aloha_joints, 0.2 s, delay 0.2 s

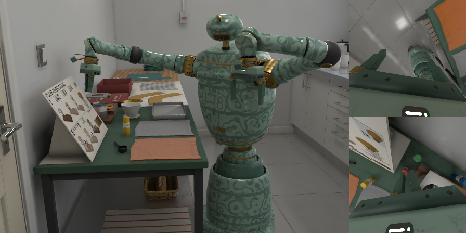R joints 123 53 -95 68 130 -112 50, 631 -426 189, 20 1 -98, 4 -100 0, 15. L joints 159 68 -122 118 158 -122 89, 418 332 214, 0 0 -100, 0 -100 0, 110. Torso joints 204. Base. Camera 1487 1091 492, -66 -71 -25, -73 69 -2
[2.777, 1.180, -2.127, 2.062, 2.755, -2.129, 1.552, 1.00, 2.141, 0.927, -1.651, 1.191, 2.274, -1.953, 0.865, 0.14, 0.204, 0.000, 0.000, 0.000]

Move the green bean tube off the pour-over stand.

[2.778, 1.181, -2.127, 2.062, 2.756, -2.130, 1.552, 1.00, 2.002, 0.830, -1.567, 0.858, 2.247, -1.941, 0.390, 0.44, 0.204, 0.000, 0.000, 0.000]
